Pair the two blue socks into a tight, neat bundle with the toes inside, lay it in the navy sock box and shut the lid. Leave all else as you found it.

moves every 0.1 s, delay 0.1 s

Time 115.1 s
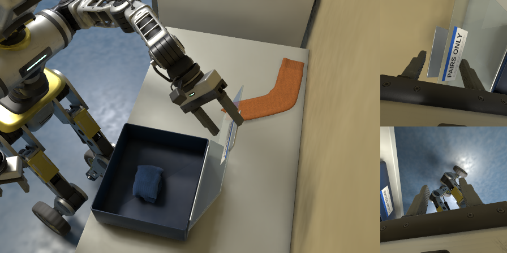C554 R388743374500600500402500481058e319700357 L527689387562564454435574515066e463678475

L499502498
L488496502500500499485
L477491506
L466493508500500500488e508479528
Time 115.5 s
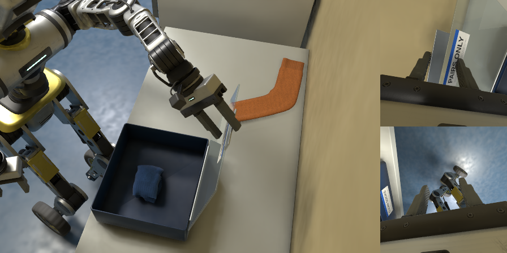C554 R388743374500600500402500481058e319700357 L523689387563563454435575515050e463677476

L458494510499501500500
L453500512498502501490
L451503512497504501500
L451508511496506502492
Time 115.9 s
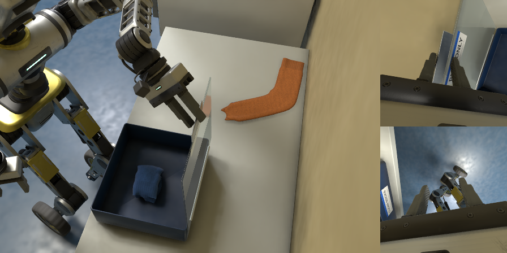C554 R388743375500600500402500481058e319700357 L505686391562561451437576514030e465669486

L451510510495507502500
L453513510494507501496
L454516509494507501500
L456518509495506501500e501497514
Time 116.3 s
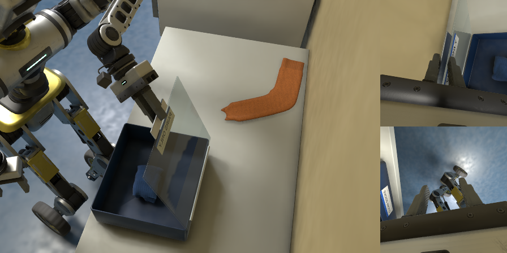C554 R388743375500600500402500481058e319700357 L482692396555556438437577514018e468666500

L458522509495506500500e501498511
L460527509494507499500e503502507
L462531508494507499500
L464535507495506499504
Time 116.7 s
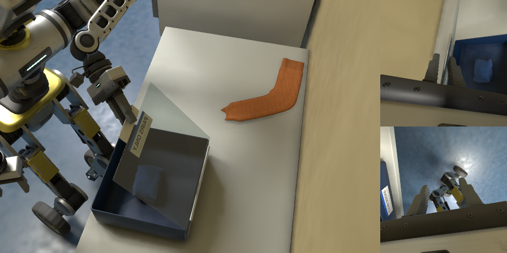C554 R388743375500600500402500481058e319700357 L464703400549549428440579513018e469666503

L467538506497505499500
L470540506498503498505
L474543506498502498500e499512474
L477545505498501498504e498515470
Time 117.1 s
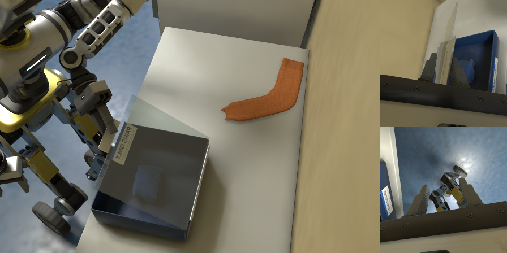C554 R388743375500600500402500481058e319700357 L451719402547545424443581513027e470670497

L481544504499501498500e499519469
L485542504499501498503e499522471
L489538503499501498500e498523474
L493534502499501498503e498522479
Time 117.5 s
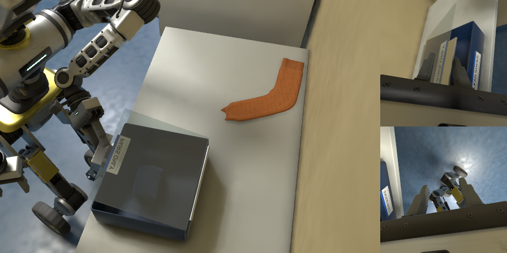C554 R388743374500600500402500481058e319700357 L444738404547542422445583512035e470678484

L496529501e499519484
L497524501500501499500
L499517500
L500513500500500499500
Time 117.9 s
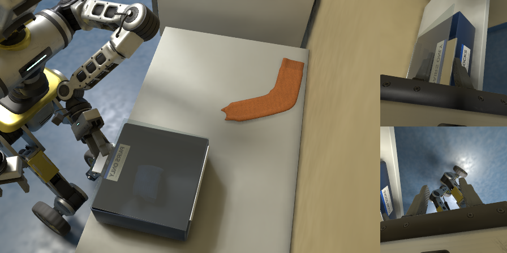C554 R388743374500600500402500481058e319700357 L442751404546540421447584512038e469688476

L500509500
L500506500500500500503
L500505500
L500506500
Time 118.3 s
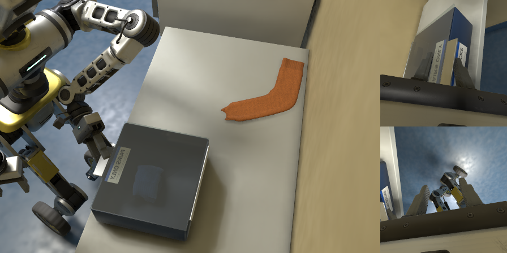C554 R388743375500600500402500481058e319700357 L442754404547540421448584512041e469691474

L500506500500500499500
L500505500
L500505500
L500506500
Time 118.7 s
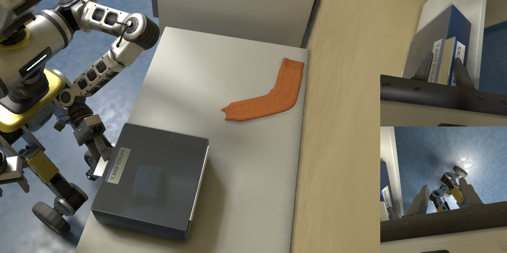C554 R388743375500600500402500481058e319700357 L442756404547539421448585512041e469693473

L497506501
L494506502
hold
hold
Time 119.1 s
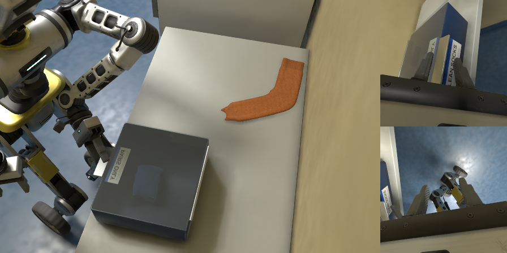C554 R388743374500600500402500481058e319700357 L440759405547540421448585512041e468695471

L500500500
hold
L499500500
L495500501
L490501503
L485500504501500501500e492500491
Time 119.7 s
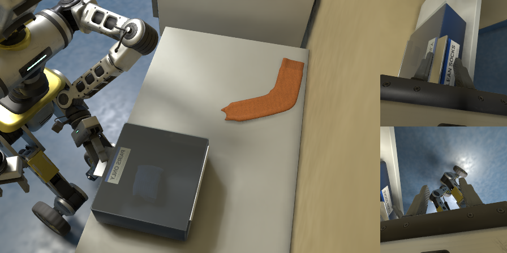C554 R388743375500600500402500481058e319700357 L438759405547540421448585512041e467696470

L483496506502500502506
L487487509506500503500
L493479512511500506510
L496473513513500508500
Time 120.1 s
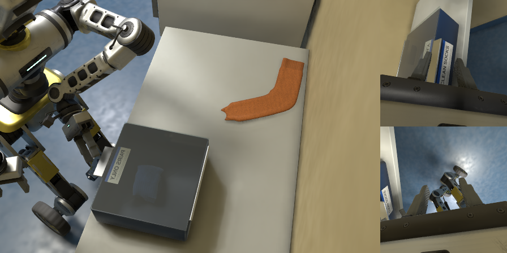C554 R388743374500600500402500481058e319700357 L432755408545547424445582518053e466693469

L498470513514500508505
L498469513514500508500
L498470513514500508500
L498477511511500507500
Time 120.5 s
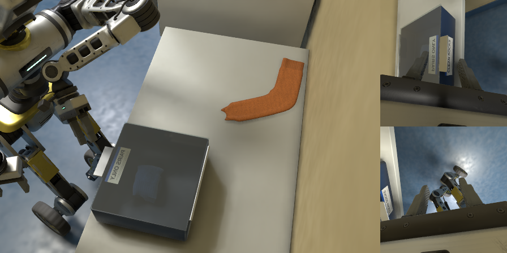C554 R388743375500600500402500481058e319700357 L431741414538567436435569533058e470682481

L499484507508500505500
L500492503
L500498501501500500503
hold
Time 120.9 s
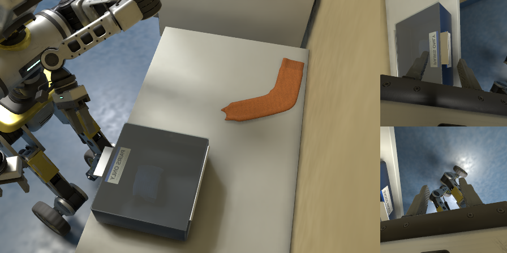C554 R388743375500600500402500481058e319700357 L431735417534575443431561540059e471677487

L500500500500500500500
Le499497501
hold
hold
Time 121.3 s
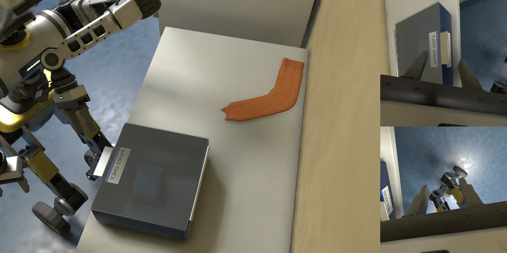C554 R388743375500600500402500481058e319700357 L431735417534575443432561540061e470677487

hold
hold
hold
hold
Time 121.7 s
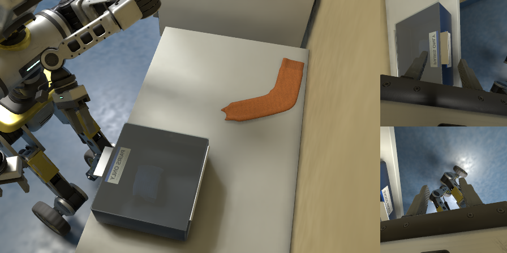C554 R388743375500600500402500481058e319700357 L431735417534575443432561540061e470677487

hold
hold
hold
hold
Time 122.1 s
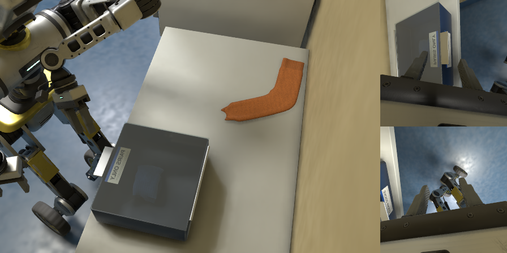C554 R388743375500600500402500481058e319700357 L431735417534575443432561540061e470677487

done
